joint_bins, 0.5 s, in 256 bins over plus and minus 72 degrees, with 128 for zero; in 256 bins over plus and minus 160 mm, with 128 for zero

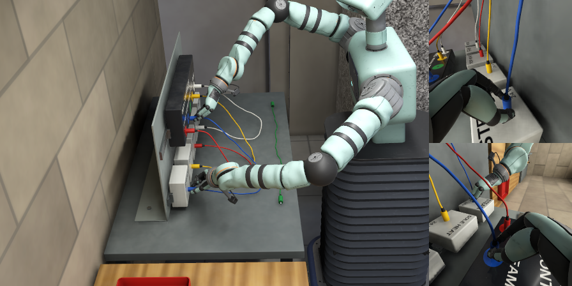R joints 121 28 -119 78 59 -9 19, 634 80 220, 74 1 -68, -1 100 0, 4, tips 13 28 105, 13 51 107, 6 37 60. L joints 57 61 -63 77 -57 24 53, 644 260 55, 78 -2 -63, 2 100 -1, 11, tips 13 -22 104, 13 -56 105, 6 -37 62. Torso joints 245. Base. Camera 419 1623 1117, 9 -83 -54, -100 -6 -7

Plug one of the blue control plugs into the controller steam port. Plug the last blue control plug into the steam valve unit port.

129 127 126 126 129 131 127 0 128 128 128 128 128 128 128 128 128 128 128 128 128 128 128 128 36 128 128 128 128 128 128 128 128 128 128 128 128 128
